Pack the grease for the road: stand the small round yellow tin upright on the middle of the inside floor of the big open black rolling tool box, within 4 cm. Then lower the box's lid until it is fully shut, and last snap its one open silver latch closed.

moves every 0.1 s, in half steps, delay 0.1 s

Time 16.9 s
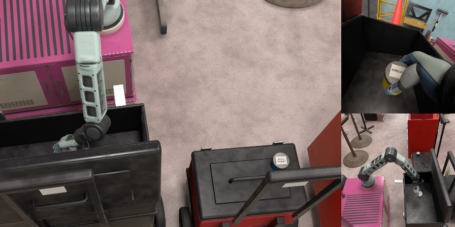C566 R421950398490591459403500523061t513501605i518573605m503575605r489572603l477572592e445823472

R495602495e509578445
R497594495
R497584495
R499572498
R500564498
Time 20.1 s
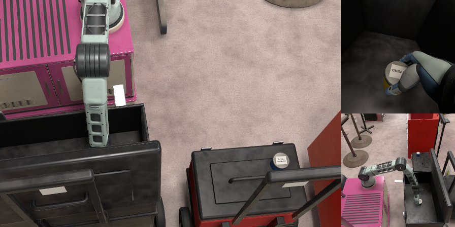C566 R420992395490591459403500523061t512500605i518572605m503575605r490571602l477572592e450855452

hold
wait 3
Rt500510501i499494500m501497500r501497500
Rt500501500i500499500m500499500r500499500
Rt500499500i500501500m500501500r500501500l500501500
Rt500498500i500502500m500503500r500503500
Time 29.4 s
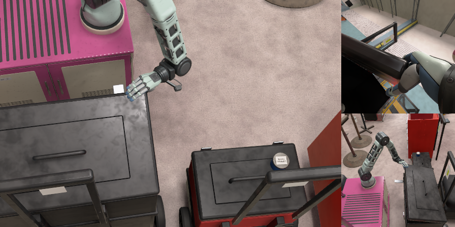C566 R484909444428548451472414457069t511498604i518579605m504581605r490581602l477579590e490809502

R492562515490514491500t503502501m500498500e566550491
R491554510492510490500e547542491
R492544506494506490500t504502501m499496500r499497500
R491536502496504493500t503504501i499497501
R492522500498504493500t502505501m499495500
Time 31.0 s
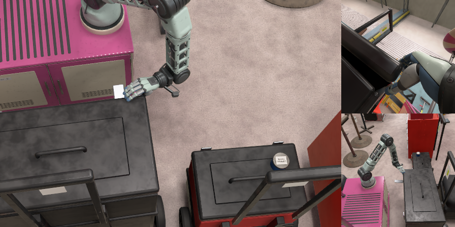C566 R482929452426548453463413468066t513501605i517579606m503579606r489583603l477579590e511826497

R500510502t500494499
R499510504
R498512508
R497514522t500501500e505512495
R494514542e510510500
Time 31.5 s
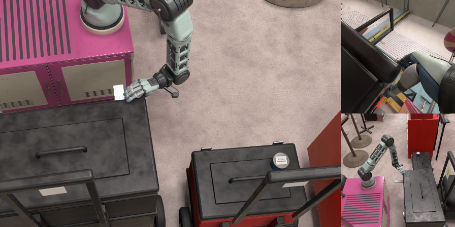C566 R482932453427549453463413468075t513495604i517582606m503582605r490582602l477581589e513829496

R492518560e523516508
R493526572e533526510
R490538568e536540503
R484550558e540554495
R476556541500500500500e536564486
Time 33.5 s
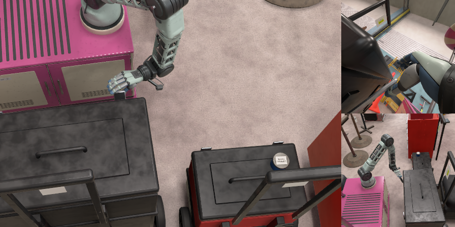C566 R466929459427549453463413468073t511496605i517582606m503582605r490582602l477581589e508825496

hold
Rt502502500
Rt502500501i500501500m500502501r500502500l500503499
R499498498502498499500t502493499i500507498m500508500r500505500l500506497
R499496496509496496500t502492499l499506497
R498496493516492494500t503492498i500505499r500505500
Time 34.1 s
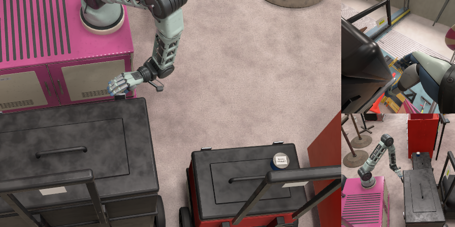C566 R466929458427549453463413467077t512495605i517584605m503585606r490584602l477584588e507825496

R498494491520488493500r500504500
R496492489525486491500t501498499e454458512
R497492487527486490500e445452514
R497492487529486490500t500501500e444450520
R497492487529484490500t502502501
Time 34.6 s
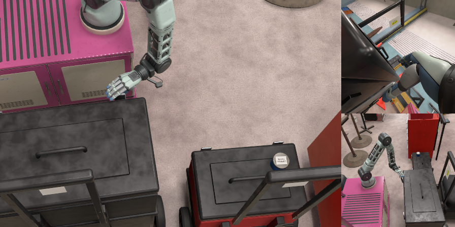C566 R466928455436563457462425446081t514487602i517589604m503590605r490590602l476588586e497814499

R497492485529484489500
R500494484529486489500t502502501
R500494484529486489500t499503501
R500494484529484489500
R500494484527484490500
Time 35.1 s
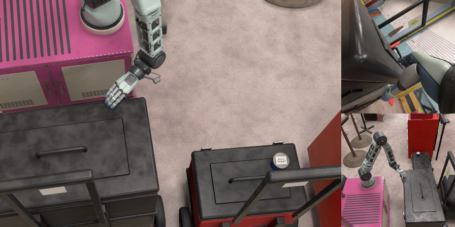C566 R467928451448580469465447422081t515488603i517589604m503590605r490590602l476588586e482802506

R502494484527486490500t499502500
R502494484525486490500
R501494486523488491500
R500504492515492495500t501503501
R500516500507496498500t501504501
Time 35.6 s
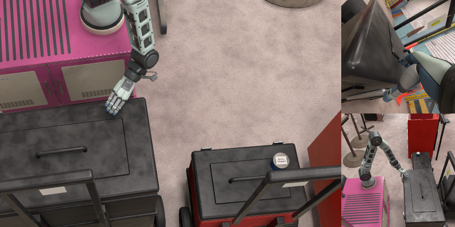C566 R468927447458590484474471408081t512488602i517589604m503590605r490590602l476588586e471795513

R501524504t502505501
R501526506
R499526504t504505502e506516473
Rt505504502i503493503m503496502
Rt506505502i503491504m503494503
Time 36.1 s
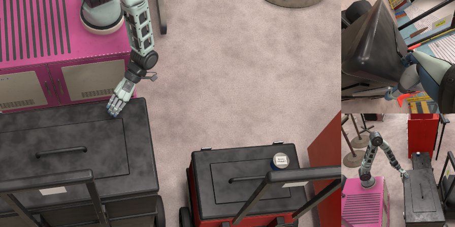C566 R469931448459590484476472407081t510491603i514595601m501594603r490590602l476588586e472797510

Ri504490504m504492503
Rt506508503i505488505m504491503r500498500l500499501
Rt503505502i504488505m503489502r500494500l501497502
Ri503489504m503490501
Rt503505502r500495500l500497502
Rt503501501r500494500l500496502
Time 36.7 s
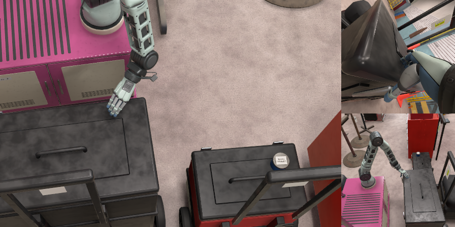C566 R469931448459590483476472407081t510488602i514594602m501594603r490584602l477584588e472797510

Rm502491502r500494500l500496502
Ri503495502m502491502r500494500
Rm502491502r500494500l500497501
Rr500494500l500496502
Rr500494500
Rl500492501
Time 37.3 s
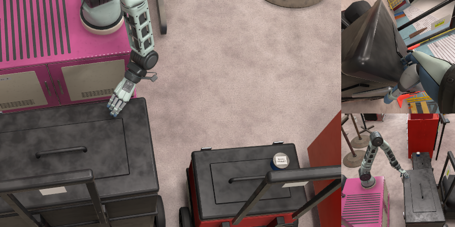C566 R469931448459590483476471407081t509486602i514594602m501593603r490576602l477578591e472797510

Rt503505502i504494503m502495502r500504501l500497500
Rt503512504i503491504m502493502r500508500l500508497
hold
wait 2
R494520499
hold
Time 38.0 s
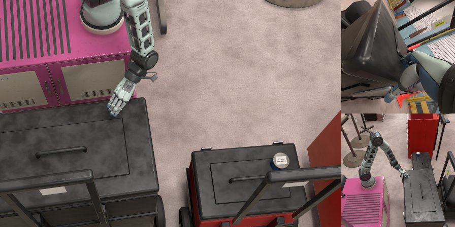C566 R469931448459590483476472407081t509488602i514595601m501594603r489583602l477583588e472797510

R495522497
hold
R495524497
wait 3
R495526497
R495530497
R493530496
R494530490
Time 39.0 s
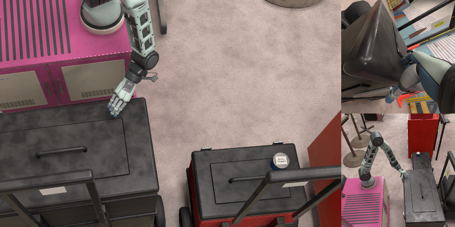C566 R469931448459589482476471407081t506488602i512595601m499594603r489583602l477583588e472798509

R495530486
R494530492
R492530500
R491528502
hold
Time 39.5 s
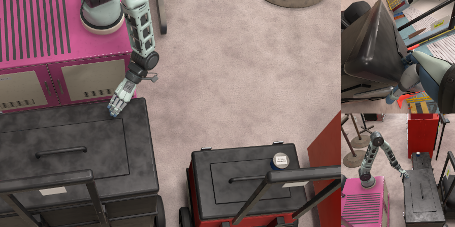C566 R469931447459589482476470408081t505487602i511596601m499595602r489583602l477583588e473798509

hold
Rt506502501
Rt507509503
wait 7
R493520496
R493514494
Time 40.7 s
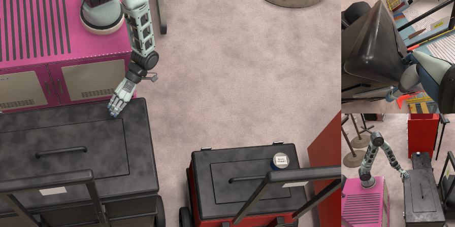C566 R469931447458589481477470408081t507490602i512596601m499595602r489583602l477583588e473798508

R493514494
hold
hold
Ri506496502m503487502r500488501
Rr500487501
Rt505508502r500488500
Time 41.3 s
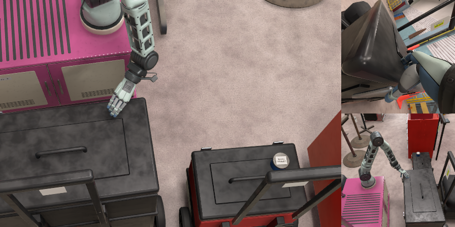C566 R469931447459589482477470407081t508489602i513594601m500593603r489579602l477583588e473798509

Rr500487500
hold
Rm503488502r501487499
Rm503488502r502488499
hold
hold
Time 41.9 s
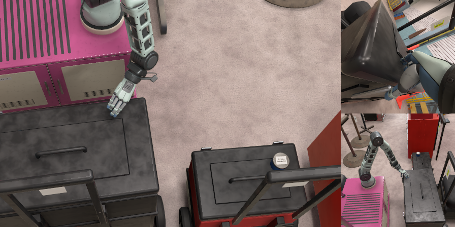C566 R469931447458589482477470407081t510492603i514594602m501592603r488574602l476583588e472798509

R498518493
R499516487
R499514485
R500514484
R499516487
hold
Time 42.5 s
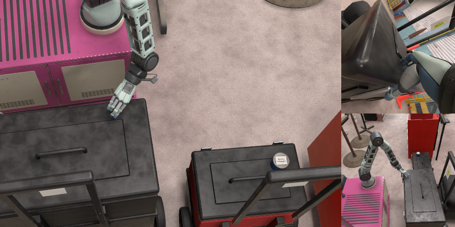C566 R469930445458589482476471407081t509491603i514591603m501590604r489570601l477583588e472798509

hold
hold
R496496499t502503501i502499501m501496501r501497500
R497470505507502498500t500501500i500501500m500501500r500501500
R497440514500502498500t499498499i499501499m499505499r499505500l500501499
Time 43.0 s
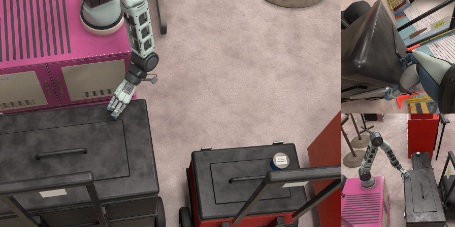C566 R469929445459590484476472407081t510491603i515590604m502585605r490567601l477583588e472797510

R498414524496502499500t499496499m499507499r499506500l500502499
R497410528492502500500t501495499i501500500m501503500r500511500l500505497
R498416526491500502500t502498500i503501500m501500501r500515501
R499436520493500502500t503501501m502498501r500516501
R499458514496500501500i502501500r500510500
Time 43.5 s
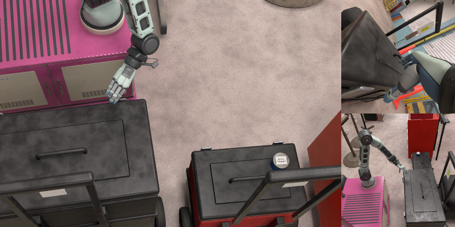C566 R469908451458588479476466409081t511487602i516589604m502592604r489583602l477586587e462787531

R500478508498500501500i501500500
Ri501500500
hold
hold
hold
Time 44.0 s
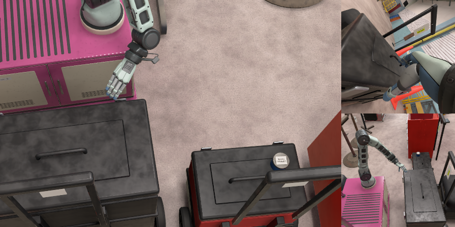C566 R469904452457587477476465409081t512489603i517589604m503590605r489590602l477586587e459785536

hold
hold
hold
hold
hold
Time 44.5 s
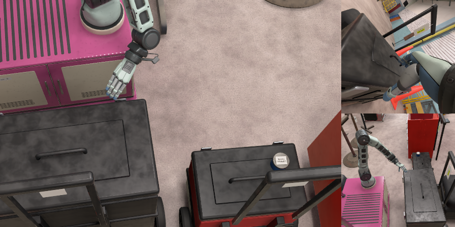C566 R469904452457588477476465409081t512489603i518589604m503590605r489590602l477586587e459785536

done
